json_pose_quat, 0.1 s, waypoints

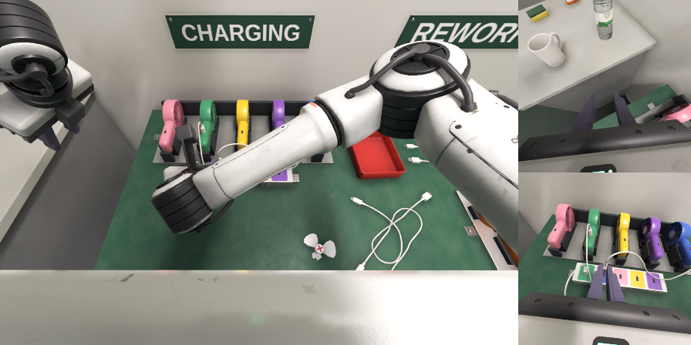R 438 98 86, 70 1 -71, 0 -100 -1, 8. L 435 393 195, 20 54 -82, 94 -34 0, 38. Base. Head 0 58. Camera 139 0 530, 53 0 -85, 0 -100 0
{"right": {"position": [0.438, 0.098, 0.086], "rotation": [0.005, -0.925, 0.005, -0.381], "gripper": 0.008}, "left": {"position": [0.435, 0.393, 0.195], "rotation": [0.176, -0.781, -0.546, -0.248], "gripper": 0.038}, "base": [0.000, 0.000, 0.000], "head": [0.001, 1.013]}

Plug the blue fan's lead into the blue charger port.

{"right": {"position": [0.439, 0.097, 0.073], "rotation": [0.002, -0.924, 0.000, -0.382], "gripper": 0.000}, "left": {"position": [0.435, 0.392, 0.195], "rotation": [0.174, -0.782, -0.545, -0.249]}, "base": [-0.001, 0.000, 0.000], "head": [0.003, 1.012]}
